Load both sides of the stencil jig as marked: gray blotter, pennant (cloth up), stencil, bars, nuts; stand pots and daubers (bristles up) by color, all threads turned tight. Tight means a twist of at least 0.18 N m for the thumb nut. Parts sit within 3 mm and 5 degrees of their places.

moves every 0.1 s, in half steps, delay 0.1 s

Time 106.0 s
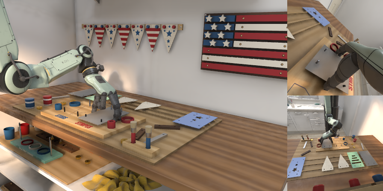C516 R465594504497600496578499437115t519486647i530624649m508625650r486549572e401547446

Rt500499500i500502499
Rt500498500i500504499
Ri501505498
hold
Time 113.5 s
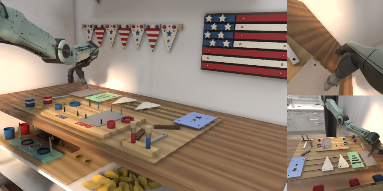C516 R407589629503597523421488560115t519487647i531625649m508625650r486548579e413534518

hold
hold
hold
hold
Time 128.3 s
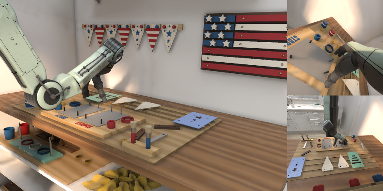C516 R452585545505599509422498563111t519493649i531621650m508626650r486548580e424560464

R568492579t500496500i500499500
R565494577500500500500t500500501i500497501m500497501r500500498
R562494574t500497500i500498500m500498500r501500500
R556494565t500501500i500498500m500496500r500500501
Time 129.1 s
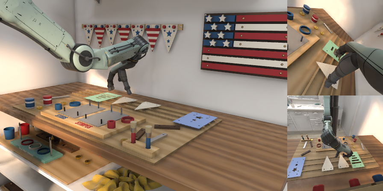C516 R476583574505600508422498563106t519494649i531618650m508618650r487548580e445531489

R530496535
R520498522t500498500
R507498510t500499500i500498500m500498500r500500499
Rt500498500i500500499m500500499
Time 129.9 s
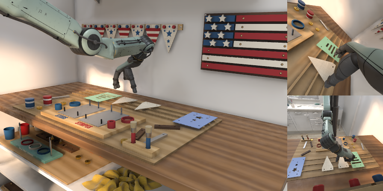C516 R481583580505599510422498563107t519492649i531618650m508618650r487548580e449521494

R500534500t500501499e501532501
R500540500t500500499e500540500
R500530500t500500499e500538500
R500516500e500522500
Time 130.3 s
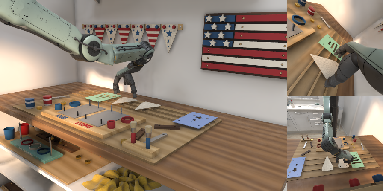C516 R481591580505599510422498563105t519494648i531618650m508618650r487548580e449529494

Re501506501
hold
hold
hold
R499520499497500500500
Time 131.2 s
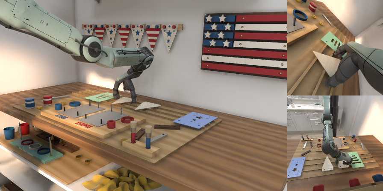C516 R480598579504600508422498563104t519495648i531618650m508618650r487548580e450527495

hold
hold
Rt500504500i500498500m500498500
Rt500507500i500494500m500494500
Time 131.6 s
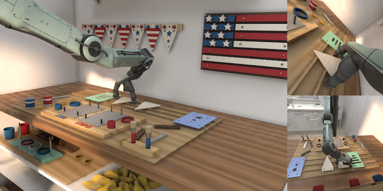C516 R480598579505600508422499563103t519495648i531617650m508618650r487548580e450527495

R500500500t500510500i500492500m500491500
Rt500512501i500490500m500490500
Rt500512500i500490500m500490500
Rt500502500i500489500m501500500
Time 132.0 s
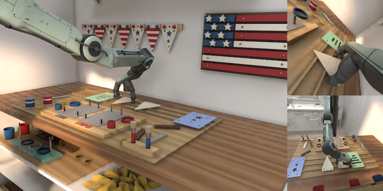C516 R481598579505600508422499563085t519504648i531606650m508609650r487548580e450527495

Ri500489500m500501500
Ri500488500
Rt500506501i500501500m500498500r500500499
Rt501509501i500502500r500500497
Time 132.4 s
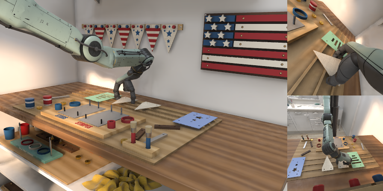C516 R480598580504600509422498563082t519503648i531599650m508609650r487548580e450527495

Rm500498500r500500496
Rt501506500i500499500r500500496
hold
Rr500501498
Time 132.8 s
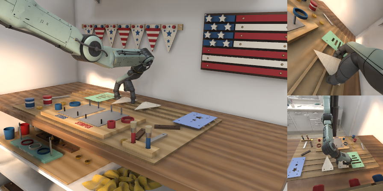C516 R481598579505600508422498563082t519505648i531601650m508610650r487549575e450527495

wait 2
R500502500
hold
R500500500
R500496500
R500492500
R500488500
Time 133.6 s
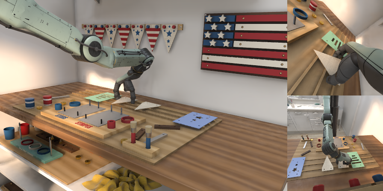C516 R480597579505600508422498563082t520505648i531602650m508610650r487549574e450527495

R500482500
R500476500
R500470500
R499470499
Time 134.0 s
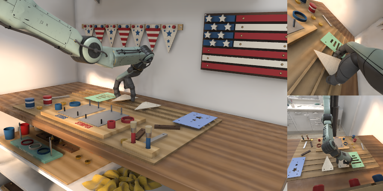C516 R481593580505600509422498563082t520505648i531602650m508610650r487549574e449529494

R500480500
hold
hold
hold
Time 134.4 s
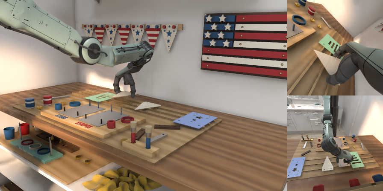C516 R481590579505600508422498563082t520505648i531602650m508610650r487549574e449529494

R500494500
R499482499e501482501
R499472499e501466501
R500470500e501464501
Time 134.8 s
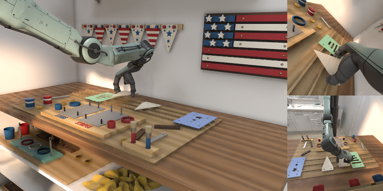C516 R481587579505600508422498563082t520505648i531602650m508610650r487549574e449525494

R501482499e501480501
R501492499e501496501
hold
R500500500
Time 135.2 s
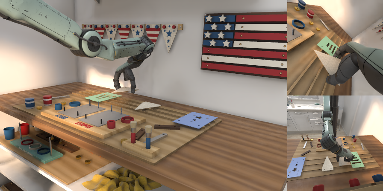C516 R481584579505600508422498563082t520505648i531602650m508610650r487549574e449523494

hold
hold
R488496486
R477494472
R467492462500498500500
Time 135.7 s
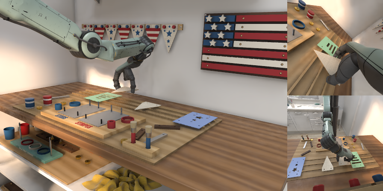C516 R479583577505600508422498563082t520505648i531602650m508610650r487549574e447530491

R462490455501498499500
R461492454
R457496450500498500500
R452496443500498500500
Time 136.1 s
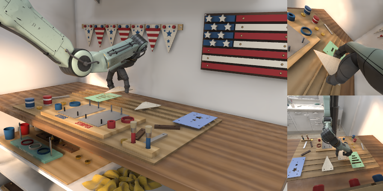C516 R471581568506599510422498562082t520505648i531602650m508610650r487549574e439544482

R446498434501498499500t499505500r500500499
R442500430
R438502429500498500500
R438504429500498500500
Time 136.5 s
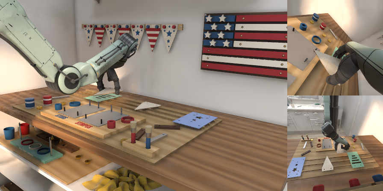C516 R459581554507599512421499561082t519505648i531602650m508610650r487549573e429557470

R441508429501498499500
R444512432
R448516439500498500500
R457516450
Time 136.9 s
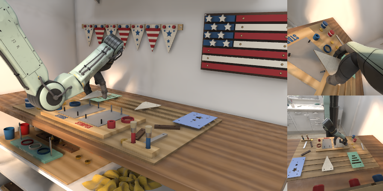C516 R447582538509599513420499560082t519505648i531602650m508610650r487549573e418567458

R471514467
R487510485
R499508496
R501506501
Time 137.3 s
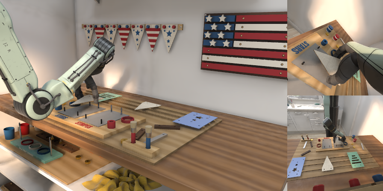C516 R441585532509599513420499560082t519505648i531602650m508610650r487549573e415569453

R500504500
hold
hold
hold
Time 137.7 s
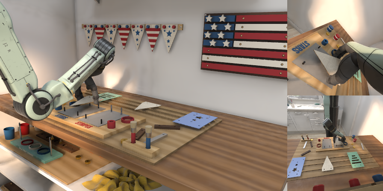C516 R441586532508599513420499560082t519505648i531602650m508610650r487549573e415569453

R501504501503500503500
R501508501503502506500
R501508499
R500506500
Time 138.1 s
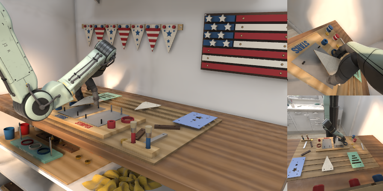C516 R442587532506599514421496561082t519505648i531602650m508610650r487549573e415569452

R500506500
R500508500
R500508500t501505501i499498500m500497500
R499508499
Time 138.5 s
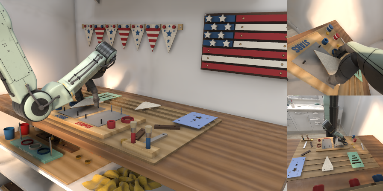C516 R442589532506599514421496561082t519505648i531602650m508610650r487549573e414570452

hold
hold
hold
R501504501
R501510501499500501500
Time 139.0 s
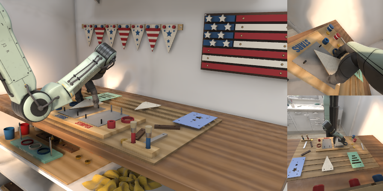C516 R442589532506599514420496561082t520505649i530602650m508610650r487549573e414570452

R500512500496500501500
R500512500
R500510500
R500508500499500501500t500504500m500498500
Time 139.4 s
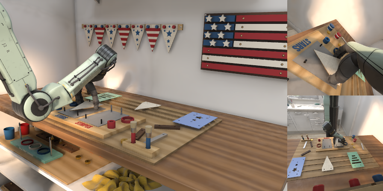C516 R442592532505599512420497561082t520505649i530602650m508610650r487549573e414570452

Rt500501500i500499500m500499500
Rt500499500i500501500m500501500
hold
Rt500499500i500501500m500501500
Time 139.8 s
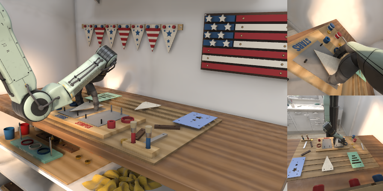C516 R442592533505599512420497561083t520505649i530603650m508611650r487549573e414570452

Rt500498500i500501500m500501500
Rt500496500i500503500m500503500
Rt500492500i500509500m500506500r500500502
Rt500490500i500512500m500506500r500499504
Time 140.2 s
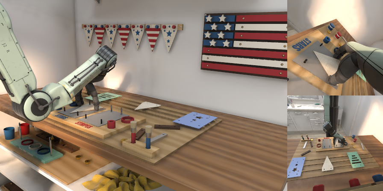C516 R442593532505599512420497561089t519501649i530605650m508613650r487549573e414570452

Rt500495500i500508500m500503500r500499505
Rm500499500
Rr500500502
hold
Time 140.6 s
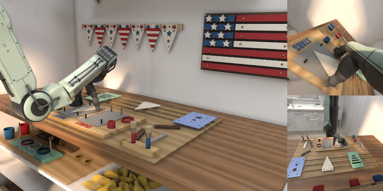C516 R442593532505599512420497561102t519495649i531615650m508616650r487548579e414570452

Rt501501500r500500501
hold
R500496500t501499500i500502500m500501500
R509472503
R521450507t500499500i500502500
R548450516m500501500
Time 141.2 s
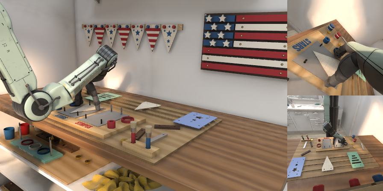C516 R443589533505599512421497561104t520494649i531617650m508617650r487548580e417568454

R575464526t500501500
R590472531
R593476534497502500500
R591476532
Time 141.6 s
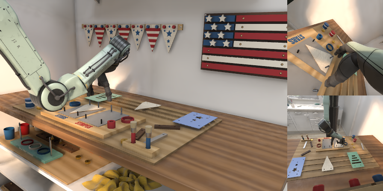C516 R459581539504599511421496561104t520495649i531618650m508618650r487548580e431560464

R591476529
R592476531
R591476532
R588478530
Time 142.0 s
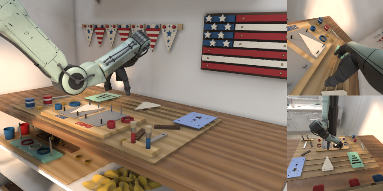C516 R480576546504599510421497561104t520495649i531618650m508618650r487548580e446546473

R585478530500502497500
R577480527
R567482523
R560486522501502499500
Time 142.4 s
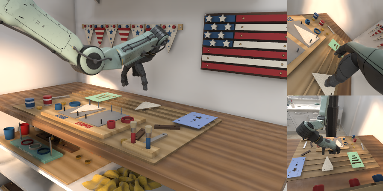C516 R497571552504599510421497562104t520495649i531618650m508618650r487548580e458530479

R554486519
R547488518
R533490512
R514494505499500499500
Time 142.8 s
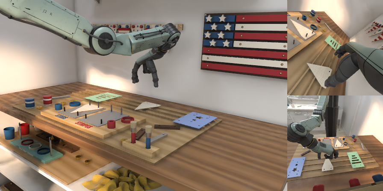C516 R508569556504599510422497562104t520495649i531618650m508618650r487548580e466514483

hold
hold
hold
R500504500
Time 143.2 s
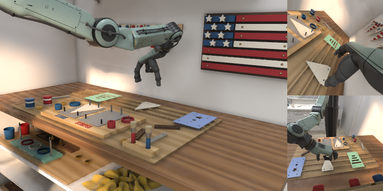C516 R509568556505599509422498562104t520495649i531618650m508618650r487548580e466513484

R500516500e499520499
R500532500e499538499
R500546500e499548499
R500552500e499548499
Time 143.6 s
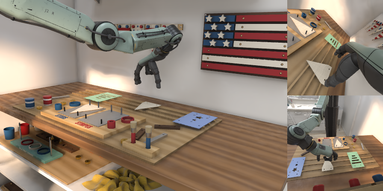C516 R509574556505599509422498562104t520495649i531618650m508618650r487548580e466520484

R500554500e499546499
R500550500e500546500
R500546500e499546499
R500542500e499546499
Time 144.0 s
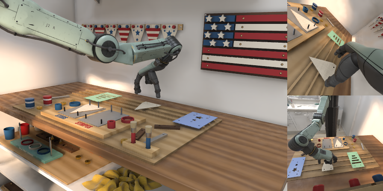C516 R509585556505599509422498562104t520495649i531618650m508618650r487548580e466530483

R500532500e500544500
R500516500e501528499
hold
hold
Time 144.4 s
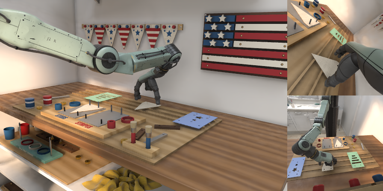C516 R509591556505599509422498562104t520495649i531618650m508618650r487548580e466536483

hold
hold
R500524500
R500544500499502501500
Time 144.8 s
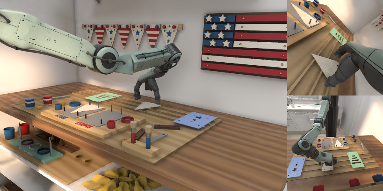C516 R509591556505599509422498562104t520495649i531618650m508618650r487548580e466536484

R500540500
R500522500
R500510500
hold
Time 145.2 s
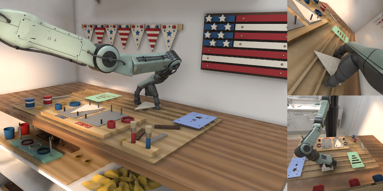C516 R509598556504600508422498563104t520495649i531618650m508618650r487548580e466535484

hold
Rt500502500i500498500m500498500
Rt499505500i500495500m500495500
Rt499509500i500492500m500492500
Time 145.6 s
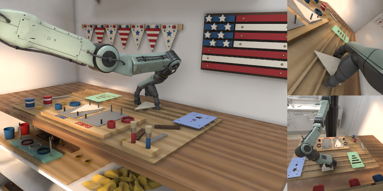C516 R509598556505600508422499563102t520495649i531616650m508616650r487548580e466535484

Rt499512500i500490500m500490500
Rt500514500i500489500m500490500
Rt500514500i500489500m500489500
Rt501501501i500488500m500501500
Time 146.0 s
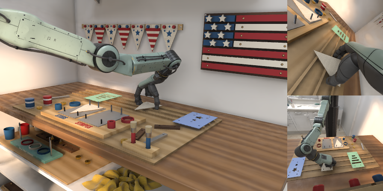C516 R510598556505600508422498563083t519504648i530606650m508607650r487548580e466534484

Ri500488500m500501500
Rt501504500i500501500m500498499
Rt501507500i500503500r500500498
Rm500497500r500500496
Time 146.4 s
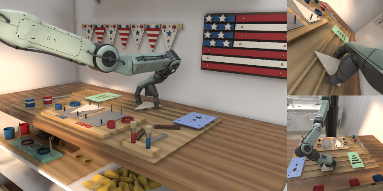C516 R509598556505600508422498563080t519503648i531599650m508607650r487548579e466534484

hold
Rr500500497
hold
Rr500501498
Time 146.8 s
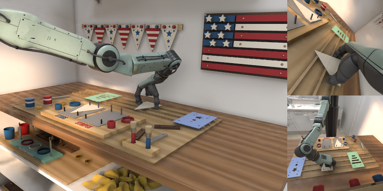C516 R510598556505600508422498563080t519505648i531600650m508607650r487549574e466534484

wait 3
R500504500
R499502501
R497500500
R497496500
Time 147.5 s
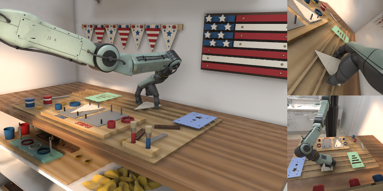C516 R509598556504600508422498563080t519505648i531601650m508607650r487549573e466535484

R500490500t500505500i500499500
R501480499t499505500
R501474499
R500470500
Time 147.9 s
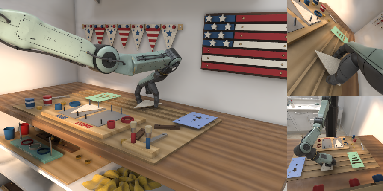C516 R509594556504600509422498563080t519506648i531601650m508608650r487549573e466535484

R499468501
R500480500
hold
hold
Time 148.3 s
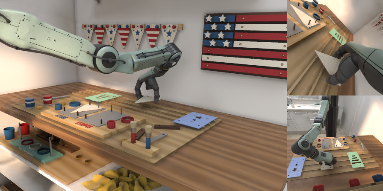C516 R509590556504600509422498563080t519506648i531601650m508608650r487549573e466535484

hold
R499496501
R497488500e500490500
R499476499e500476500
R500466500e500462500
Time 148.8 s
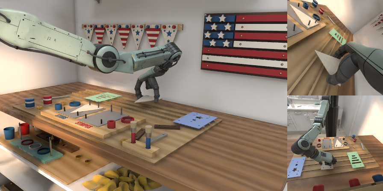C516 R509588556504600509422498563080t519506648i531601650m508608650r487549573e466533484

R500456500e500456500
R500448500e500454500
R500446500e500456500
R500454500e500458500
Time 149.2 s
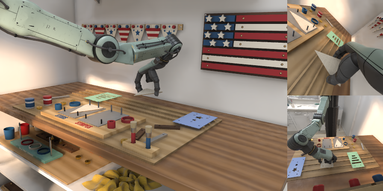C516 R509578556504600509422498563080t519506648i531601650m508608650r487549573e466523484

R500458500e500458500
R500460500e500458500
R500458500e500458500
R500458500e500458500
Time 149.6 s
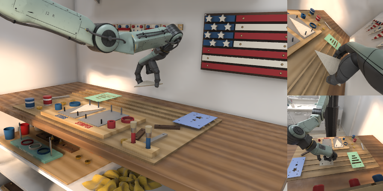C516 R509568556504600509422498563080t519506648i531601650m508608650r487549573e466514484

R500458500e500458500
R500458500e500458500
R500460500e500460500
R500462500e500462500
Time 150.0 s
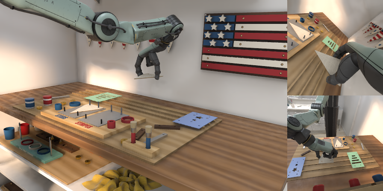C516 R509559556504600509422498563080t519506648i531601650m508608650r487549573e466504484

R499464499e500462500
R499460499e500458500
R500462500e500456500
R500472500e500460500
